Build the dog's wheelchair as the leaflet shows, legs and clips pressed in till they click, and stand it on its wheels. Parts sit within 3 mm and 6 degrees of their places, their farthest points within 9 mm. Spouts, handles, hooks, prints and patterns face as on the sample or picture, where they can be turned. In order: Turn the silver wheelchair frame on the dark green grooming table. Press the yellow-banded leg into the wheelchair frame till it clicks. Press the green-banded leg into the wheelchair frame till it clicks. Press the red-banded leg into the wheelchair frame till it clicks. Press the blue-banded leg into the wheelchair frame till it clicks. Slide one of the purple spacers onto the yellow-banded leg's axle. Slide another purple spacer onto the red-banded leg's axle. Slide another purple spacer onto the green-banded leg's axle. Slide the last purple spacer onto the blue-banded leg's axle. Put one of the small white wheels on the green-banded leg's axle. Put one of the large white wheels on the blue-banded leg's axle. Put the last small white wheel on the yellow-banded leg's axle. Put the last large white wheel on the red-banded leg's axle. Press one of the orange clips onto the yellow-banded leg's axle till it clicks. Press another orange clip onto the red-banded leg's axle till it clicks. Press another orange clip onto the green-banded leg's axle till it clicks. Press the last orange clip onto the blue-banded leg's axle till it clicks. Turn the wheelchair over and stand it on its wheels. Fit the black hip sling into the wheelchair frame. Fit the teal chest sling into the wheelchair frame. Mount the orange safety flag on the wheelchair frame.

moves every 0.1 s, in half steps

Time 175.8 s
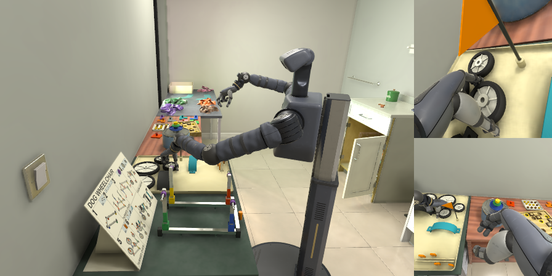C520 R526600671486587452404500529027t515525625i524568625m506567625r490540566l478539560e634577687 L447677606500600500576500435095t515508624i524395625m506401626r490460564l479461558e506620521

L499474502r500500497l501500497
L500462500m500509500r500500497
L501456498r500500497l500499498
L500458500r500500497l500500498
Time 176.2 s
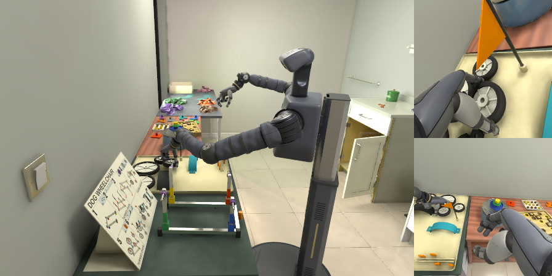C520 R526600671486587452404500529027t515525625i524568625m506567625r490540566l478539560e634577687 L447669606500600500576500435093t514507624i524397625m506401626r490460560l479461555e504618520

L498470499
L498482499r500499497l500499498
L500490500
hold
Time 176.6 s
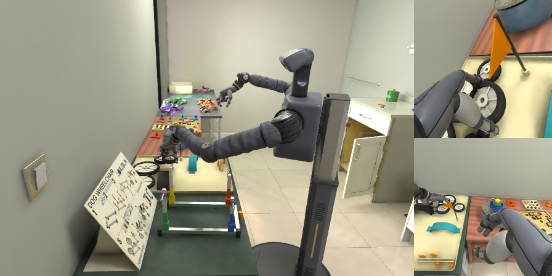C520 R526600671486587452404500529027t515525625i524568625m506567625r490540566l478539560e634577687 L447665606500600500576500435092t514506624i524397625m506401626r491459557l479460552e503617519

Lr499499499l500499499
hold
L499498497
L499490487504498498500r500498499l500499499
L499480470509496494500
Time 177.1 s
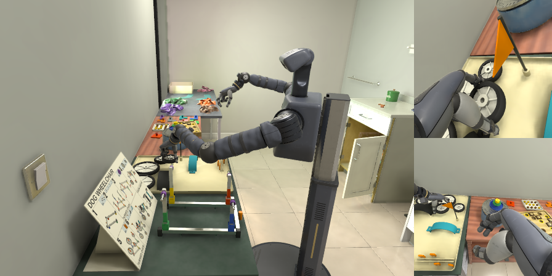C520 R526600671486587452404500529027t515525625i524568625m506567625r490540566l478539560e634577687 L447663604501600502576501435092t514506624i524397625m506401626r490457556l478458551e503617517

L495464443515494489500e488498429
L491448421522490486500
L489442410526488486500
L491444407527488485500
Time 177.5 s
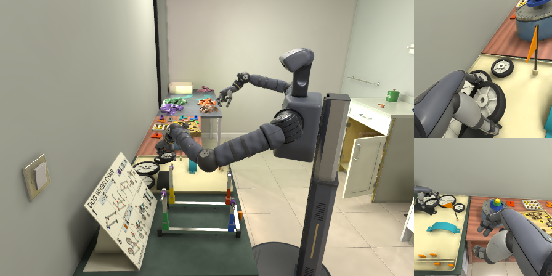C520 R526600671486587452404500529027t515525625i524568625m506567625r490540566l478539560e634577687 L445652588509598520581504442092t514506624i524397625m506401626r490457556l478458550e502617499

L491446407527488485500
L489450406527488485500
L489454403529488486500
L488456400529488486500e529492408
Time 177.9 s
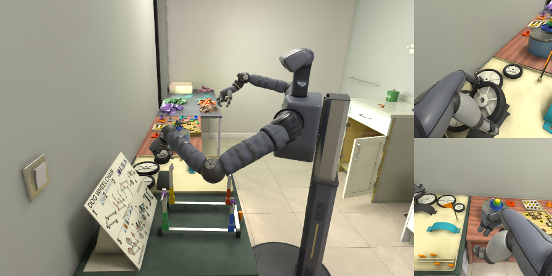C520 R526600671486587452404500529027t515525625i524568625m506567625r490540566l478539560e634577687 L443641567517589542587507451092t514506624i524397625m506401626r490457556l478458550e506618477

L488462397528486488500
L488466397530486489500
L488472397530486489500
L487474394528486490500
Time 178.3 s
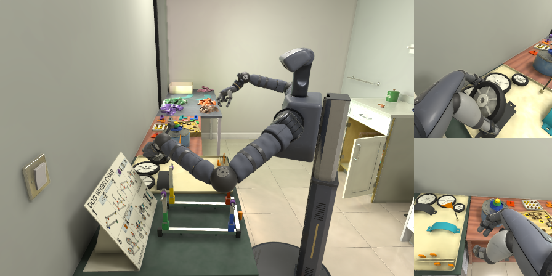C520 R526600671486587452404500529027t515525625i524568625m506567625r490540566l478539560e634577687 L441633545518576562592509463092t514506624i524397625m506401626r490457556l478458550e514616459

L489478396530486491500
L492480395529486493500
L493482393527488492500
L494482395526488491500
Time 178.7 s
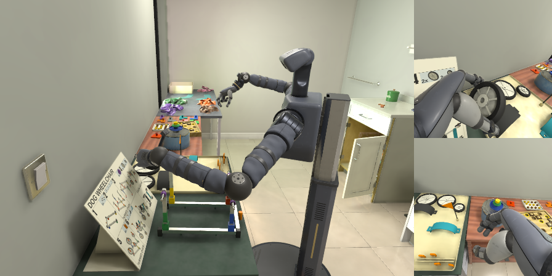C520 R526600671486587452404500529027t515525625i524568625m506567625r490540566l478539560e634577687 L439628522514560579596510475092t514506624i524397625m506401626r490457556l478458550e525616445

L499484395523488491500
L502482395523488491500t502483503e541484461
L505480397521488490500
L509478397520490489500
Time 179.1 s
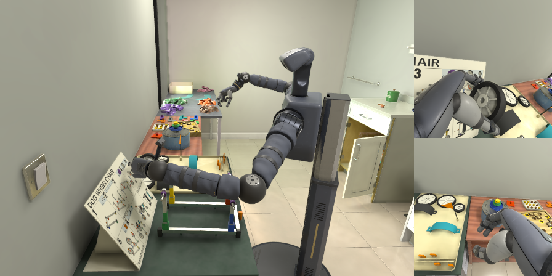C520 R526600671486587452404500529027t515525625i524568625m506567625r490540566l478539560e635577687 L439623498510545589599507486093t515507624i524397625m506401626r490457556l478458550e535612437

L516478399517492490500
L517474400515492489500
L522474401513492485500
L528476403513492485500
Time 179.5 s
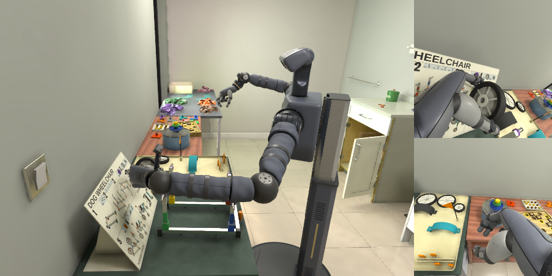C520 R526600671486587452404500529027t515525625i524568625m506567625r490540566l478539560e635577687 L443617476507534594600499493093t515507624i524397625m506401626r490457556l478458550e543608430

L532478403513492485500
L537482404511494483500
L541494404512494482500
L543510408515492481500t500482503
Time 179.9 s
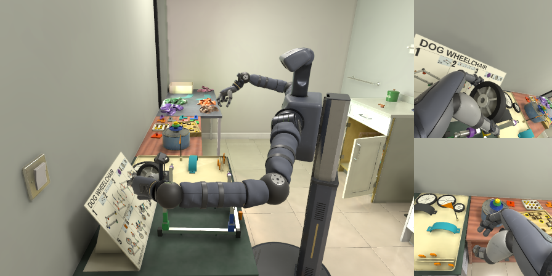C520 R526600671486587452404500529027t515525625i524568625m506567625r490540566l478539560e635577687 L451614455504524597599487499093t515507624i524397625m506401626r490457556l478458550e550607427

L541536414520490482500
L539558422525492485500
L534576436528492488500
L528580456526492491500
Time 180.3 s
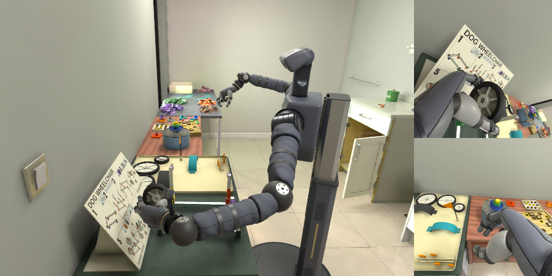C520 R526600671486587452404500529027t515525625i524568625m506567625r490540566l478539560e635577687 L459626439499505600597477503093t514507624i524397625m506401626r490457556l478458550e554614429

L517562485519494494500
L509536511511498495500
L505514525
L501504527
